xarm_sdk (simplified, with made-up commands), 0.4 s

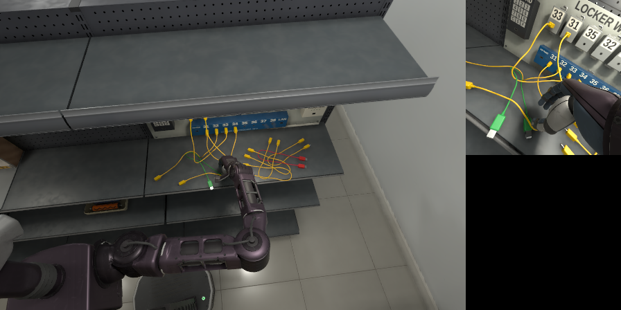R 349 -469 1129, 10 25 -96, 99 -9 8, 25, tips 13 20 104, 18 58 105, 3 58 105, -10 59 102, -23 60 92. Base. Camera -81 -396 2001, 48 -14 -87, -28 -96 -1
arm.set_servo_cartesian([349.1, -468.8, 1129.0, 175.3, -15.1, 85.9])
arm.set_gripper_position(265)
arm.move_thumb(12.5, 20.4, 104.4)
arm.move_index(17.7, 57.7, 105.3)
arm.move_middle(3.4, 58.4, 104.8)
arm.move_ring(-10.4, 58.5, 102.4)
arm.move_little(-23.0, 60.3, 92.2)
base.move(0.0, 0.0, 0.0)

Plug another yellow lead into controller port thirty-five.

arm.set_servo_cartesian([375.5, -560.3, 1125.6, 175.6, -14.9, 65.8])
arm.set_gripper_position(266)
arm.move_thumb(12.5, 20.6, 104.4)
arm.move_index(17.7, 57.6, 105.4)
arm.move_middle(3.4, 58.5, 104.9)
arm.move_ring(-10.1, 58.0, 102.3)
arm.move_little(-23.1, 60.5, 92.2)
base.move(0.0, -0.1, 0.0)
